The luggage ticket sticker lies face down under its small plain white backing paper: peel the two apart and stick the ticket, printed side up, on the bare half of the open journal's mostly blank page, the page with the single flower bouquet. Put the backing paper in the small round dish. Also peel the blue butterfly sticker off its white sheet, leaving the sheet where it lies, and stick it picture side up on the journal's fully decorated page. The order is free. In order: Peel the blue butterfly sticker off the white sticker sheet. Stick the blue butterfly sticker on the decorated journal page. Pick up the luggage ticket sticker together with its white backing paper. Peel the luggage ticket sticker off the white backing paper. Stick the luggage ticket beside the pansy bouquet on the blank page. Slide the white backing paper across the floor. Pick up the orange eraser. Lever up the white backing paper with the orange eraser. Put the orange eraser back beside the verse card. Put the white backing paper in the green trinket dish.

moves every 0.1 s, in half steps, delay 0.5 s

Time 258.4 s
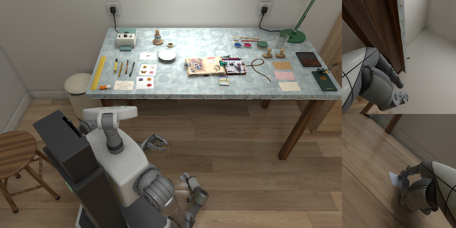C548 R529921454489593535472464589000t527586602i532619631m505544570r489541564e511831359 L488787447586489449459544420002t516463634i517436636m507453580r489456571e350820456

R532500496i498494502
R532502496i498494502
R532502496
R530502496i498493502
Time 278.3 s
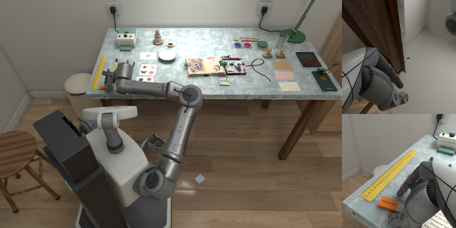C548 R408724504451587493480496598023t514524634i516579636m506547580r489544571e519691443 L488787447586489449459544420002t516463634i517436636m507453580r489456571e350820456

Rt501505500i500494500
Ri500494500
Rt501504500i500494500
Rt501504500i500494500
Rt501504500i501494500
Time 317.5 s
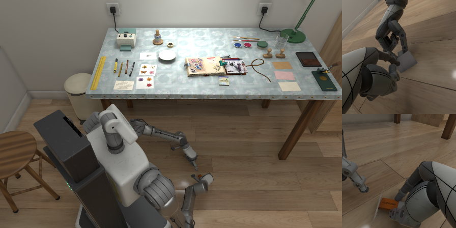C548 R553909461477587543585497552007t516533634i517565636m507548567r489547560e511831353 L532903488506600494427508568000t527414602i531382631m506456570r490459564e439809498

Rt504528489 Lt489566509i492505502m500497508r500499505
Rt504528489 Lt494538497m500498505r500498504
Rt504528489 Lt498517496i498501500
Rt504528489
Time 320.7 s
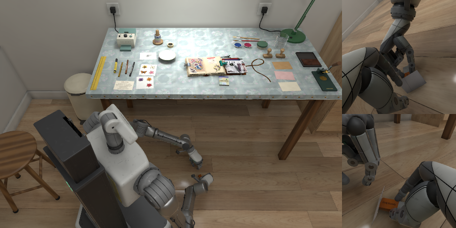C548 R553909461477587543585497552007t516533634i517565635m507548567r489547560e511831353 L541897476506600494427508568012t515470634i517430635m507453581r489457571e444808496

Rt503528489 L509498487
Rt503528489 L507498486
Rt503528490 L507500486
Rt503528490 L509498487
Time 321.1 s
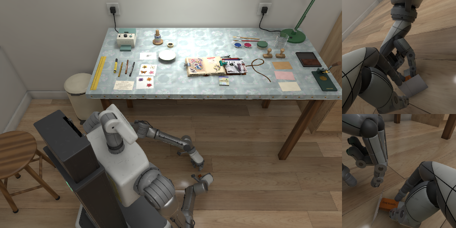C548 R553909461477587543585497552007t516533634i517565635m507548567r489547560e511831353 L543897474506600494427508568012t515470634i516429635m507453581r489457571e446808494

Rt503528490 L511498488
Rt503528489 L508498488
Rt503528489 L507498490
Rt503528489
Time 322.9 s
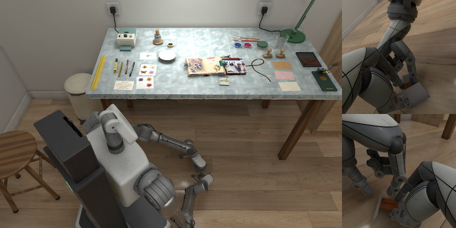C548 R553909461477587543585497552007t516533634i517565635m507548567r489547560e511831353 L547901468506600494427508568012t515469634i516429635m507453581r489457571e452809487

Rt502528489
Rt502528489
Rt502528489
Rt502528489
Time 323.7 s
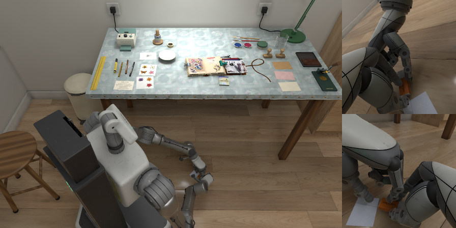C548 R553909461477587543585497552007t516533634i517565635m507548567r489547560e511831353 L546906468506600494427508568012t515469634i516429635m507453581r489457571e455809483

Rt502528489 Lt501495500i500505500
Rt502528489 Lt501496500i500505500
Rt502528489 Lt501496500i500505500
Rt502528489 Lt501496500i501505500
Rt502528489 Lt501496500i501505500
Rt502528490 Lt501496500i501505500
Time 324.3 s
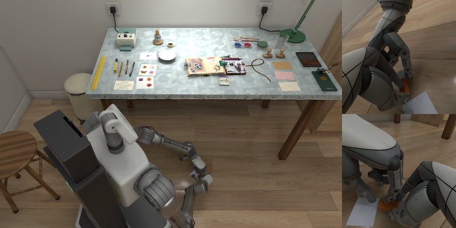C548 R553909461477587543585497552007t516533634i517564635m507548567r489547560e511831353 L546906468506600494427508568003t516463634i517435636m507453580r489457571e455809483

Rt502528490 L498498499t500498499i500503499
Rt502528490 Lt501492498i501509497m500500498r500500498
Rt502528489 Lt501486495i502515494m500500496r500500497
Rt502528489 Lt501493498i501507498r500500497
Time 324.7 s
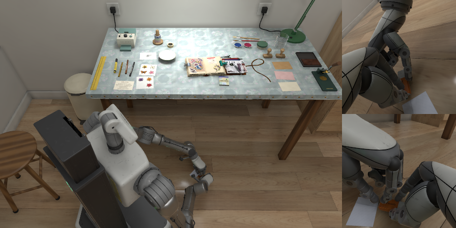C548 R553909461477587543585497552007t516533634i517565635m507548567r489547560e511831353 L546906468506600494427508568000t517458634i518441636m507453580r489457571e455809483

Rt502528489 Lt501496499i501504499m500500497r500500497
Rt502528489 Lt501497499m500500497r500500497
Rt502528489 Li501504499m500500497
Rt502528489 L499498502r500499498
Rt502528490 L493496507
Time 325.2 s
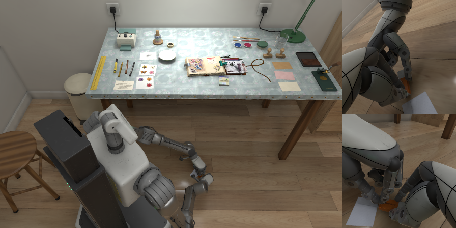C548 R553909461477587543585497552007t516533634i517564635m507548567r489547560e511831353 L546906468506600494427508568000t517456634i518444635m507453578r489457570e455809483

Rt502528490 L485492514
Rt502528489 L474492524502498501500
Rt502528489 L467492531502498504500
Rt502528489 L460496541504496505500t501496498
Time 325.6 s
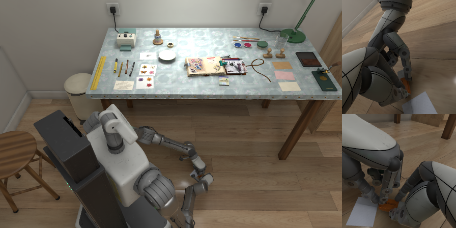C548 R553909461477587543585497552007t516533634i517565635m507548567r489547560e511831353 L546906468506600494427508568000t517456634i518444636m507453574r489456566e455809483

Rt502528489 L456498547505496506500
Rt502528489 L452502550505494506500e459498540
Rt502528489 L452502550505494506500
Rt502528490 L454502551505494506500
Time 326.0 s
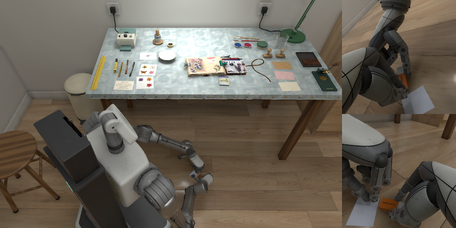C548 R553909461477587543585497552007t516533634i517564635m507548567r489547560e511831353 L543905472505600495426507567000t517457635i518444636m507453573r489456565e451810487

Rt501528490 L455502549505494506500
Rt501528490 L459502542505494506500t501496499
Rt501528489 L466502532504496505500
Rt502528489 L480500518502498504500
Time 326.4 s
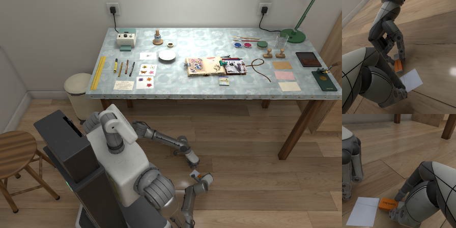C548 R553909461477587543585497552007t516533634i517565635m507548567r489547560e511831353 L533905482501600499424501565000t517457634i518444636m507453573r489456565e442810495

Rt501528489 Li501502499
Rt501528489
Rt501528489 Li500502499
Rt501528489 Lt500500499i499500500
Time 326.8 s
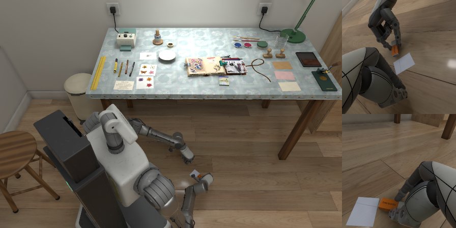C548 R553909461477587543585497552007t516533634i517564635m507548567r489547560e511831353 L524906491497600503421496561000t517457634i518445636m507453573r489456565e434810501

Rt501528489 Lt501494498i498486503m500500506r500500501
Rt501528489 Lt505472491i499451501m499495533r500505516
Rt501528490 L500498500t510452478i504422485m497453560r497483552
Rt501528490 Lt510452474i510422470m497394539r493429561
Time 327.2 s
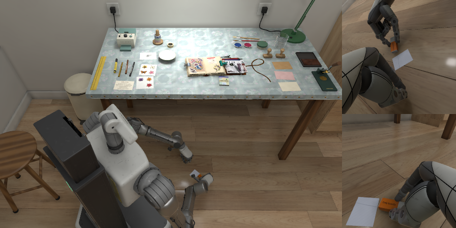C548 R553909461477587543585497552007t516533634i517564635m507548567r489547560e511831353 L523906493496600504421494561000t517457634i519444636m507453573r489456565e432810502

Rt501528489 Lt508466477i510448468m497388505r492391528
Rt501528489 Lt504482485i508477480m502427477r494403488
Rt501528489 Lt501496496i503495496m502486491r499460483
Rt501528489 Lt500499499i502505506m502506505r500494494
Rt501528489 Lt500502500i502515514m501560522r502530517
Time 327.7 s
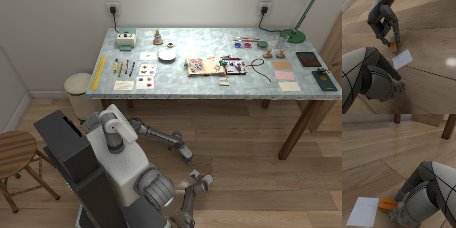C548 R553909461477587543585497552007t516533634i517564635m507548567r489547560e511831353 L523906493496600504421494561000t522434627i517398637m506448607r489460586e432810502

Rt501528489 Lt499508499i503523518m501604493r505583508
Rt501528490 Lt498511498i503519514m501602450r508605466
Rt501528490 Lt498511499i502512507m499557434r506576439
Rt501528490 Lt499508500i500511505m500513456r503526443
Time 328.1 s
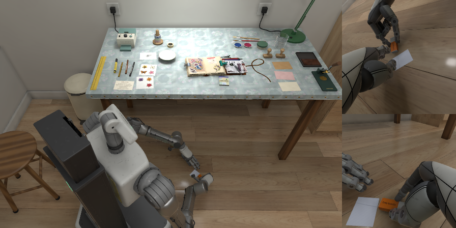C548 R553909461477587543585497552007t516533634i517564635m507548567r489547560e511831353 L523906493496600503421494561041t530399604i528346606m504339615r481349611e432810502

Rt501528489 Lt499506502
Rt501528489 Lt500503500i499507503m501500495
Rt501528489 L500500500t500502500r500500497
R502502501500492500500t501528489 L500508500t500501501
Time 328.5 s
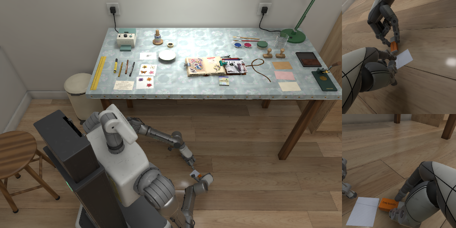C548 R553909461477587543585497552007t516533634i517564635m507548567r489547560e511831353 L523906493496600504421494561000t529405602i531368625m506444614r486433621e432810502

R506504502500486500500t501528489 L500514500t500501500r500500499
R509506501500486500500t501528489 L500520500
R504506501500490500500t501528490 L500520500
R502506501t501528490 L500518500
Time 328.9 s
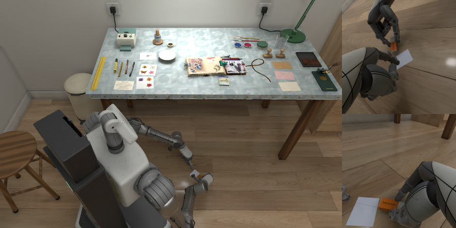C548 R553909461477587543585497552007t516533634i517564635m507548567r489547560e511831353 L523906493496600504421494561000t527414602i531379630m506457571r489459565e432810502

R500506500500498500500t501528489 L500512500
R500506500t501528489 L500510500
R500504500t501528489 L500508500
R500502500t501528489 L500506500
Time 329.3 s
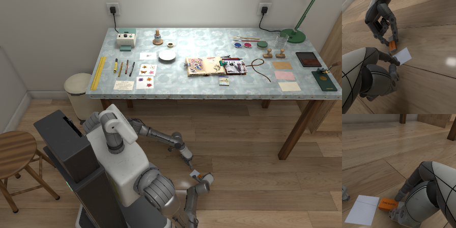C548 R553910462474587541581497558007t516533634i517564635m507548567r489547560e516829354 L523909493495600503421494561000t527414601i531381631m506457571r489460563e434810500

Rt501528490 L498506499
Rt501528490
Rt501528490 L498504499i500501500
Rt501528490
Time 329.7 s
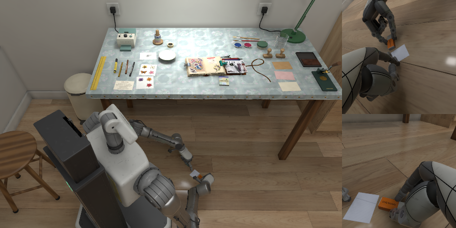C548 R553912462473587541580497560007t516533634i517564635m507548567r489547560e517829354 L523913493496600503421494561000t527414601i531381631m506457571r489460563e436811498

Rt501528490
Rt501528490
R499500502t501528490
R496500502t500528490
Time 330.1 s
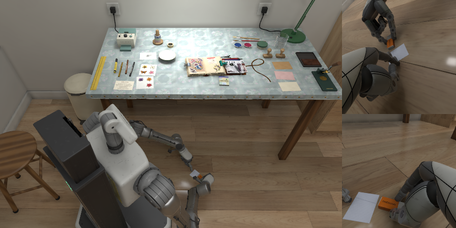C548 R553912462473587541580497560007t516533634i517564635m507548567r489547560e517829355 L523914493496600503421495561000t527414601i531381631m506457571r489460563e437811497

R495500504t500528489 Li500502501
R494500505t500528489
R493500507t500528490
R493500507t500528490
R494500505t500528490
R494500505t500528490
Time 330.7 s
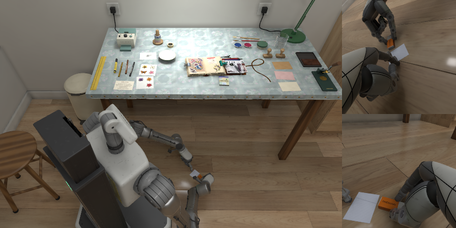C548 R553912462473587541580497560007t516533634i517564635m507548567r489547560e517829355 L523914493496600503421496561000t527414601i531381631m506457571r489460563e437811497

R494500505t500528490
R494500505t500528490
Rt500528490
Rt500528490 Li500502501
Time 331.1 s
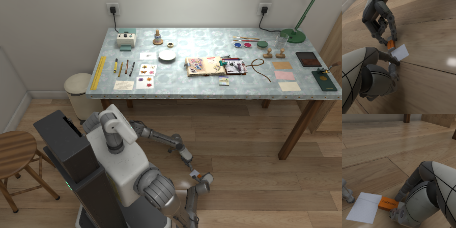C548 R552912463473587541580497560007t516533634i517564635m507548567r489547560e516829356 L523914493497600503421496561000t527414601i531381631m506457571r489460563e437811497

Rt500528490
Rt500528489
Rt500528489
Rt500528489
R495498504t500528490
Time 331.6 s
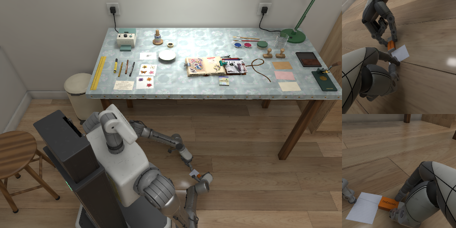C548 R552912464473587541580497560007t516533634i517564635m507548567r489547560e516829356 L523914493497600503421496561000t527414601i531381631m506457571r489460563e437811497

R495494504t500528490
R495492504t500528490
R495490504t500528490 Li499501501
R495486504t500528490
R495484504t500528489
R498484503t500528489 Li499500500
R497484505t500528489
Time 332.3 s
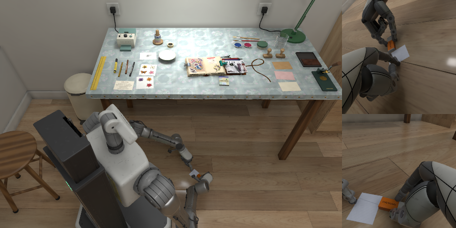C548 R551912464473587541580497560007t516533634i517564635m507548567r489547560e516830356 L523914493497600503421496561000t527414601i531382631m506457571r489460563e437811497

R497486505t500528489
R494484505t500528490
R493486507t500528490 Li500500499
R493488507t500528490
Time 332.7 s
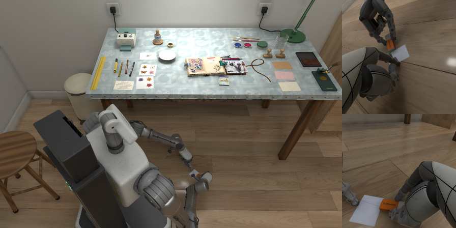C548 R551909464473587541580497560007t516532634i517564635m507548567r489547560e516829355 L523914493497600502421496561000t527414601i531382632m506457571r489460563e437811497

R493490507t500528490e507498500
R494492505t500528489 Li500501500
R494494505t500528489 Li500502501
Rt500528490
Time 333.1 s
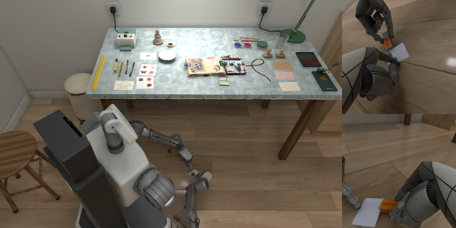C548 R550906465473587541580497560007t516533634i517564635m507548567r489547560e517829354 L523914493497600502421496561000t527414601i531381631m506457571r489460563e437811497

Rt500528490 Li500501501
Rt500528490 Li500502501
Rt500528490 Li500501501
R499500502t500528490
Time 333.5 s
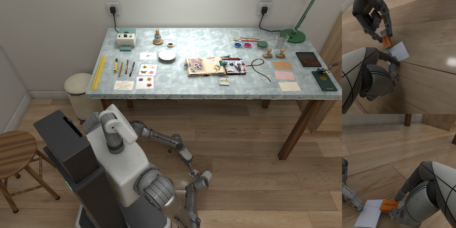C548 R550905465473587540580497560007t516533634i517564635m507548567r489547560e519828353 L523914493496600503421496561000t527414601i531381630m506457571r489460563e437811497

Rt500528489
R496498502t500528489
R495498504t500528489
R495498504t500528490 Li499501500
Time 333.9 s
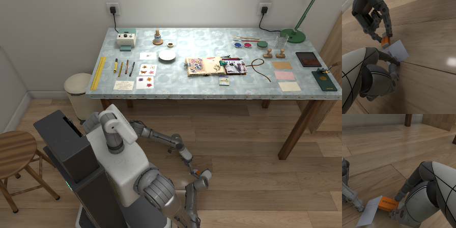C548 R549904466473587541580497560007t516533634i517564635m507548567r489547560e519828353 L523914493497600503421496561000t527414601i531381631m506457571r489460563e437811497

R495496504t500528490
R494496505t500528490
R494498505t499528490
R494498505t499528490
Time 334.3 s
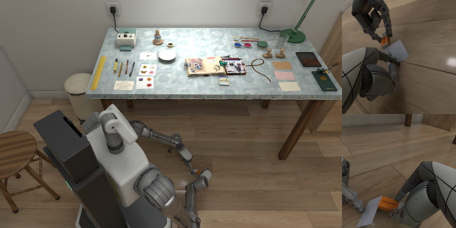C548 R549904466473587541580497560007t516533634i517564635m507548567r489547560e519828353 L523914493497600503421496561000t527414601i531382631m506457571r489460563e437811497

R494500505t499528490
R493502507t499528489
R493504507t499528489
R493504507t499528490 Li500500501
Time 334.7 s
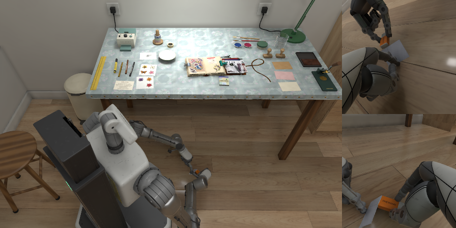C548 R548903467473587541580497560007t516533634i517564635m507548567r489547560e518829353 L523914493497600503421496561000t527414601i531382631m506457571r489460563e437811497

R494504505t499528490
R494504505t499528490
R495504504t499528490
R495504504t499528490 Li500501500
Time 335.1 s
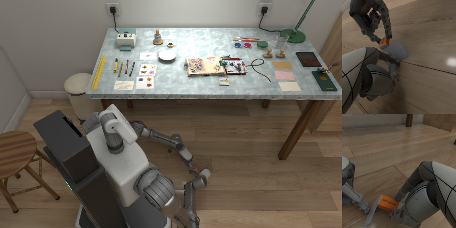C548 R547903468473587541580497560007t516533634i517564635m507548567r489547560e518829354 L523914493497600503421496561000t527414601i531382631m506457571r489460563e437811497

R498500503t499529489
Rt499529489
Rt499529489 Li500500499
Rt499529489
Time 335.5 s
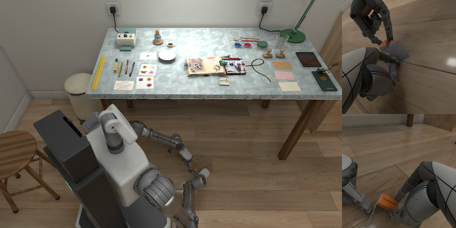C548 R546904469473587541580497560007t516532634i517564635m507548567r489547560e516829355 L523914493497600502421496561000t527414601i531381632m506457571r489460563e437811497

Rt499529489
Rt499529489
Rt499529489 Li499502501
Rt499529489
Rt499529489 L498500499
Rt499529489 L498498499
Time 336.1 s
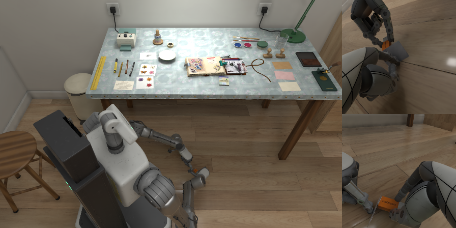C548 R545905470473587541580497560008t516532634i517564635m507548567r489547560e515830356 L523914493496600503421496561000t527414601i531381630m506457571r489460563e437811497

Rt499529489 L498494499i500502501
Rt499529489 L499492502
Rt499529489 L495494504
Rt499529489 L493494507i500499500
Rt499529489 L489492509
R499498502t499529489 L489488512
Rt499529489 L490482510
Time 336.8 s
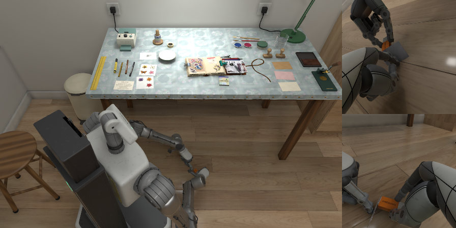C548 R545905470473587541580497560008t516532634i517564635m507548567r489547560e515830356 L523913493496600503421495561000t527414601i530382631m506457571r489460563e436811497

R498498503t499529489 L494476505
R496498502t499529489 L495470504
R496498502t499529489 L496464502
R496498502t499529489 L499462502
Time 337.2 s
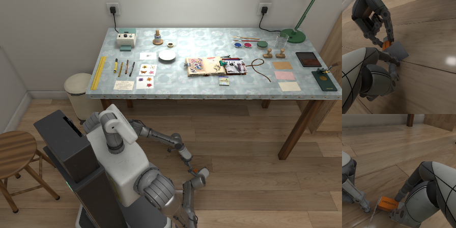C548 R545905470473587541580497560008t516532634i517564635m507548567r489547560e515830356 L521912494496600504421494561000t527414601i531382631m506457571r489460563e434811499

Rt499529489 L500466500e490486522
R498498503t499529489 L500470500
Rt499529489 L500474500
R498498503t499529489 L500482500
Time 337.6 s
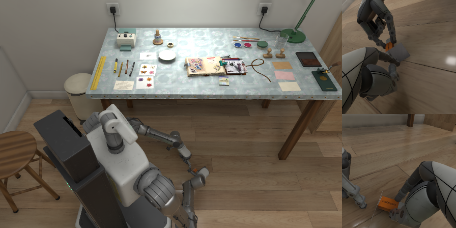C548 R545905470473587541580497560008t516532634i517564635m507548567r489547560e515830357 L520908496496600504421494561000t527414601i531382631m506457571r489460563e430810503

Rt499529489 L498490499
Rt499529489
Rt499529489
R498498499t499529489 L500498500
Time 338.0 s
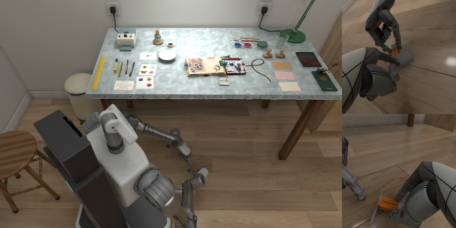C548 R544905471473587541580497560008t516532634i517564635m507548567r489547560e515830357 L520901496496600504421494561000t527414601i531382631m506457571r489460563e427807507

Rt499529489
Rt499529489
Rt499529489
Rt499529489 Lt500501501
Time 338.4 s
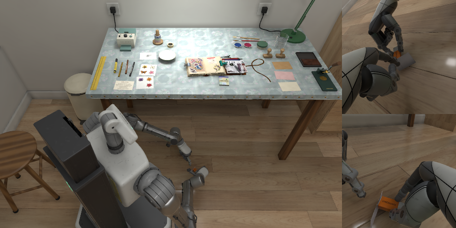C548 R544905471473587541580497560008t516532634i517564635m507548567r489547560e514830357 L520899496496600504421494561000t527414601i531382631m506457571r489460563e426807508

Rt499529489 Lt498507509i498500500m500500499
Rt499529489 Lt492531527i493502502m500499501r500499501
Rt499529489 Lt488557534i490506503m501498505r500499504
Rt499529489 Lt484584523i491508503m501496508r500499505
Rt499529489 Lt488567508i492505501m501497508r500499505
Rt499529489 Lt494538499m500498505r500498504
Rt499529489 Lt498516497r500498503
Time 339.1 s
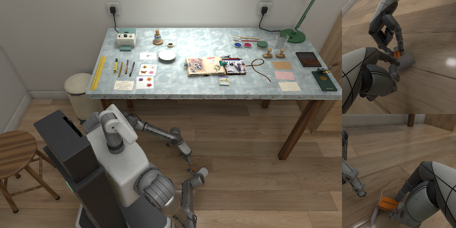C548 R544905471473587541580497560008t516532634i517564635m507548567r489547560e514830357 L520898496496600504421494561000t527417605i530382631m506457570r489460563e426807508

Rt499529489 Lt499507498
Rt499529489
Rt499529489 Lt500501500i500507502
Rt499529489 L502498497t501496501i500510502
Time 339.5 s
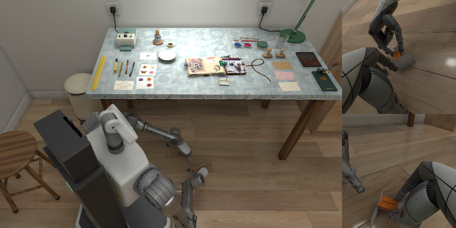C548 R544905471473587541580497560008t516532634i517564635m507548567r489547560e514830357 L520898496496600503421494561063t510500636i518388634m507453579r489458569e426807508

Rt499529489 L503498495t501492501i500513501
Rt499529489 L506496492498502499500t502490501i500512500
Rt499529489 L508496491t501492500i500510500
Rt499529489 L511496488499502497500i500509500
